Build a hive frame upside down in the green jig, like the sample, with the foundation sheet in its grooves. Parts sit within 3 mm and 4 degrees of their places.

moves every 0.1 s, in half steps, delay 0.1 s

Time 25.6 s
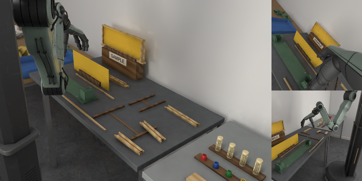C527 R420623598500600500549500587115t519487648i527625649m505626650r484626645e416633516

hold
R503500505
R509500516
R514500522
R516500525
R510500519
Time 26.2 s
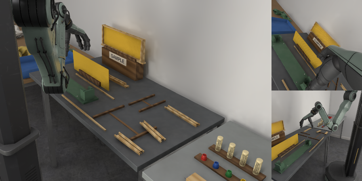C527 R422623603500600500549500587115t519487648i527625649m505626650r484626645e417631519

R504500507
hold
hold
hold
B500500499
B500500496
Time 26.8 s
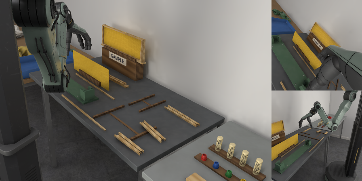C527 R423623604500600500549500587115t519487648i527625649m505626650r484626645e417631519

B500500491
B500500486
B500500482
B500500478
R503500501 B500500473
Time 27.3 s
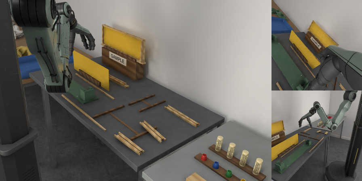C527 R430623603500600500554500584115t519487648i527625649m505626650r484626645e421631519

B500500469
B500500466
B500500463
B500500459
R502500499 B500500455
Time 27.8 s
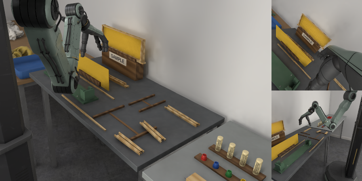C527 R450623599500600500564500577115t519487648i527625649m505626650r484626645e431631517

B500500451
B500500448
B500500446
B500500444
B500500441
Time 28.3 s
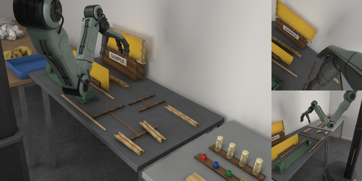C527 R480623589500600500578500563115t519487648i527625649m505626650r484626645e444631512

B500500438
B500500437
B500500435
R501498498 B500500433
B500500432
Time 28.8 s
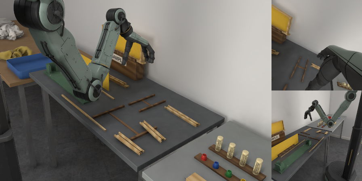C527 R512623568500600500591500542115t519487648i527625649m505626650r484626645e459631502

B500500432
B500500431
B500500430
B500500430
B500500431
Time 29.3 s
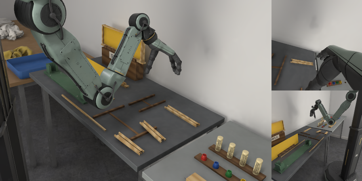C527 R540623537500600500599500516115t519487648i527625649m505626650r484626645e471631487

B500500432
B500500432
B500500432
B500500434
B500500436
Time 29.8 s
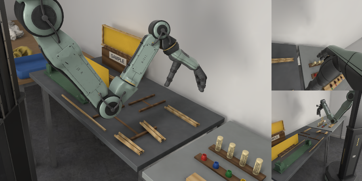C527 R558623500500600500599500489115t519487648i527625649m505626650r484626645e479631471

B500500438
B500500440
B500500442
B500500444
B500500448
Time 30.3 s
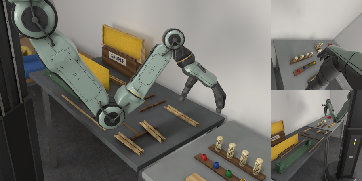C527 R566623465500600500594500466115t519487648i527625649m505626650r484626645e482631455

B500500451
R499500503 B500500454
B500500457
B500500460
B500500464
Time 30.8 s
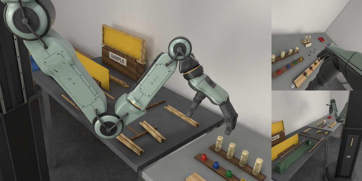C527 R566623437500600500586500450115t519487648i527625649m505626650r484626645e482631443

B500500468
B500500473
R501500502 B500500477
B500500481
B500500484
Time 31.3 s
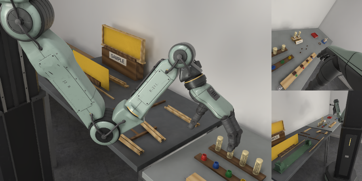C527 R564623420500600500580500440115t519487648i527625649m505626650r484626645e481631436

B500500489
B500500494
hold
R500500503 B496500499
B489500500
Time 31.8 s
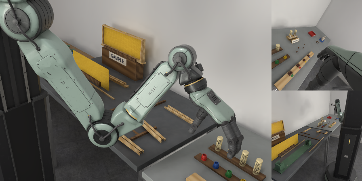C527 R563623415500600500578500438115t519487648i527625649m505626650r484626645e480631434

B482500500
B476500500
B469500500
B463500500
B458500500
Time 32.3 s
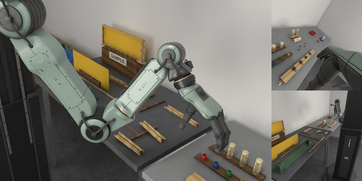C527 R553623424500600500578500438115t519487648i527625649m505626650r484626645e468631444

B453500500
B448500499
B445500499
B442500499
B440500500
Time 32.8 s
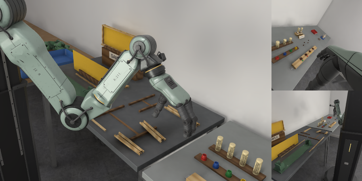C527 R530623441500600500578500438115t519487648i527625649m505626650r484626645e445631462

B438500500
B437500499
B437500499
B439500499
B441500500
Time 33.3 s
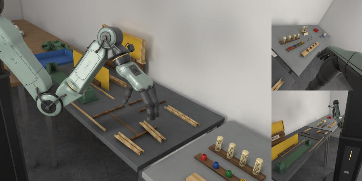C527 R503623462500600500578500438115t519487648i527625649m505626650r484626645e418631483

B443500500
B445500500
B449500499
B454500499
B460500499
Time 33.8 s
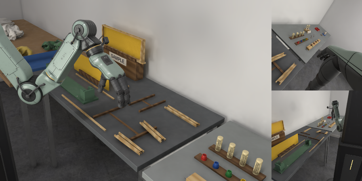C527 R479623481500600500578500437115t519487648i527625649m505626650r484626645e395631502

B466500500
B471500500
B477500500
B484500500
B491500500
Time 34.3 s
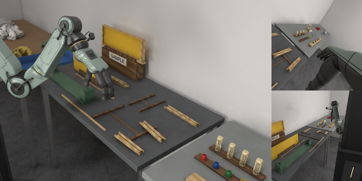C527 R466623492500600500578500437115t519487648i527625649m505626650r484626645e383631511

hold
hold
hold
hold
hold
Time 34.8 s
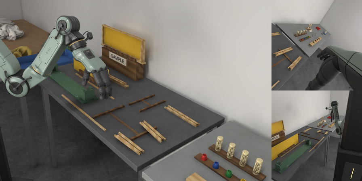C527 R465623492500600500578500437115t519487648i527625649m505626650r484626645e383631511

R498500501
R500510500e500510500
R502524499e500522500
R500534500e500534500
R500542500e497540500
